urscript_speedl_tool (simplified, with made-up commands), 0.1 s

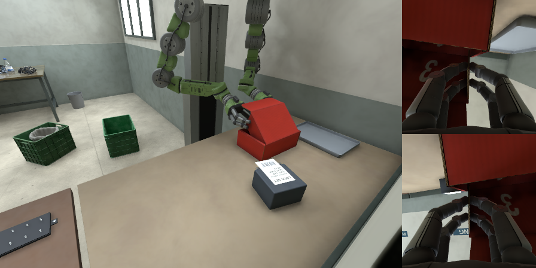R 212 361 724, 45 33 -83, 89 -11 44, 0, tips 19 -6 145, 18 6 146, -18 6 146, -18 -6 145. L 384 360 828, 53 33 -78, 81 9 58, 0, tips 19 6 146, 18 -8 146, -18 -7 146, -18 6 146. Base. Camera 488, 0 50 87, 100 -1 0

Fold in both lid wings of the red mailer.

right: speedl(in_tool([0.000, 0.000, 0.000, 0.00, 0.00, 0.00]), a=5)
right: rq_move(254)
right: set_thumb([0.000, 0.000, 0.000])
right: set_index([0.000, 0.000, 0.000])
right: set_middle([0.000, 0.000, 0.000])
right: set_ring([0.000, 0.000, 0.000])
left: speedl(in_tool([0.002, 0.003, -0.015, 0.09, 0.01, 0.15]), a=5)
left: rq_move(255)
left: set_thumb([0.000, 0.011, 0.003])
left: set_index([0.000, 0.000, 0.000])
left: set_middle([0.000, 0.000, 0.000])
left: set_ring([0.000, 0.013, -0.001])
set_base([0.000, 0.000, 0.00])
